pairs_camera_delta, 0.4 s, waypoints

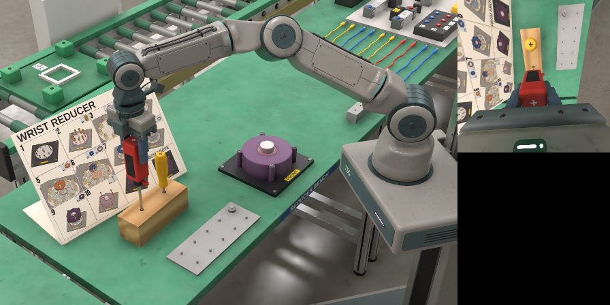R -219 4 1531, 1 81 59, 80 34 -48, 42. Base. Camera 1152, 0 -81 -59

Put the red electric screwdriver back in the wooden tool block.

position x=+0 y=+10 z=+7 grip=-10 | base forward=+0 left=+0 turn_left=+0.0
